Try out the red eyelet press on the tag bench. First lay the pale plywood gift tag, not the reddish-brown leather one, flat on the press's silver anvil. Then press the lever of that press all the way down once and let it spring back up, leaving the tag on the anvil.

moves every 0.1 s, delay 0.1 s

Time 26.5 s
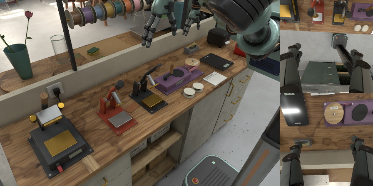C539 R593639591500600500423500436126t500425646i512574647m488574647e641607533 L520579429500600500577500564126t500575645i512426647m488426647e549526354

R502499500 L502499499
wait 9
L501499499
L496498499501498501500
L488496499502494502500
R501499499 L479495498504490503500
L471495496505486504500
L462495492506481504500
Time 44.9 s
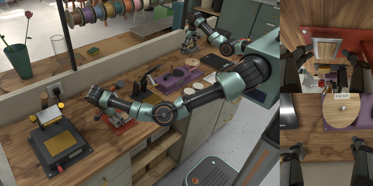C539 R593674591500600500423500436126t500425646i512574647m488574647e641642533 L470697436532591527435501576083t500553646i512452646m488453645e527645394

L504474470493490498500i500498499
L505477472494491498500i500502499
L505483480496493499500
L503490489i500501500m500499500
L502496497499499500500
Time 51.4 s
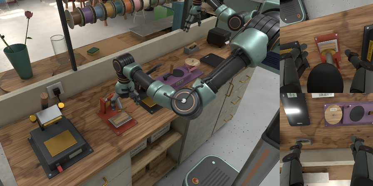C539 R594632590500600500423500436126t500425646i512574647m488574647e641601533 L484669430499600500409500458099t500559645i512442646m488442647e540615375

L518541480
L516541483
L513539485
L511536488
L508531491
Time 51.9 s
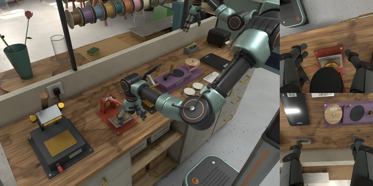C539 R593633591500600500423500436126t500425646i512574647m488574647e641601533 L492687421499600501409500458099t500559645i512442646m488442647e547615365

L507528493
L505524495
L505523496
L504520497
L502516498
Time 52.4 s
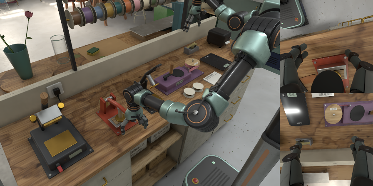C539 R593633591500600500423500436126t500425646i512574647m488574647e641601533 L494698419500600500409500458099t500559645i512442646m488442647e551620366

L502515498
hold
hold
hold
L502506498
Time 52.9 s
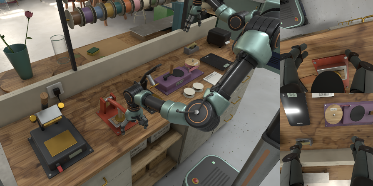C539 R594633591500600500423500436126t500425646i512574647m488574647e641601533 L494698419499600501409500458099t500559645i512442646m488442647e551621367

L501495499
L498479503
L494464508
L491457512
L488457515
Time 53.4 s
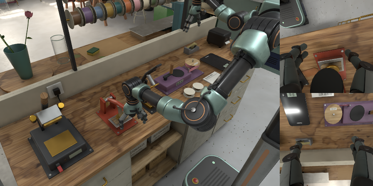C539 R593633591500600500423500436126t500425646i512574647m488574647e641601533 L491684422499600500409499458099t500559645i512442646m488442647e546615365

L485459519
L482462522
L479464525
L479468526
L481471524
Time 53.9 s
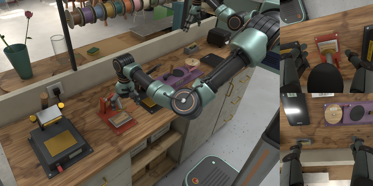C539 R593633591500600500423500436126t500425646i512574647m488574647e641601533 L482666432500600500409500458099t500559645i512442646m488442647e540614374

L485473519
L498477499
L511480479
L520483465
L523487463
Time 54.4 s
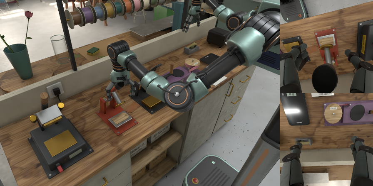C539 R593633591500600500423500436126t500425646i512574647m488574647e641601533 L480654433500600500409500458099t500559645i512442646m488442647e535612379

L520491470
L515493480500501499500
L508496491
hold
hold
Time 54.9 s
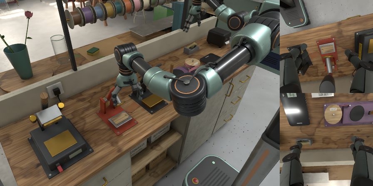C539 R593633591500600500423500436126t500425646i512574647m488574647e641601533 L487651422500600500409500459099t500559645i512442646m488442647e534590358

hold
hold
L503498498
R502499499 L504498498
L504498498
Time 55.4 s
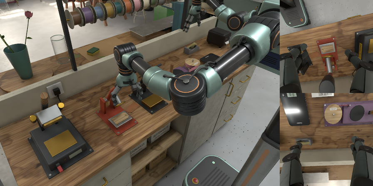C539 R593633591500600500423500436126t500425646i512574647m488574647e641601533 L487651422501600500409500459099t500559645i512442646m488442647e534589358

hold
hold
hold
hold
hold
